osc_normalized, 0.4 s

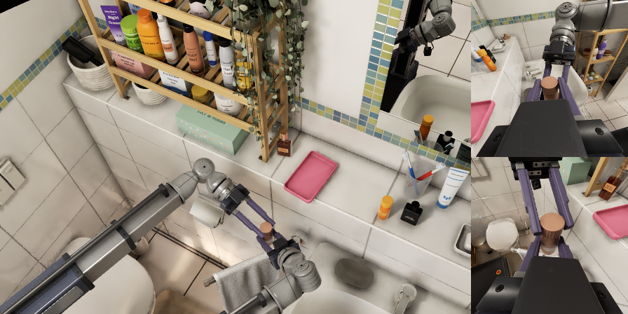R 662 -241 36, 40 73 -56, 87 -49 -1, 33. L 662 -241 90, -17 -93 -33, -98 18 -1, 34. Camera 153 -597 1393, 43 35 -83, 52 -85 -9

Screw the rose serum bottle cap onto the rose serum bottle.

[0.001, 0.002, 0.002, 0.000, 0.000, 0.420, 0.56, 0.000, -0.003, -0.001, -0.005, -0.002, -0.369, 0.55]
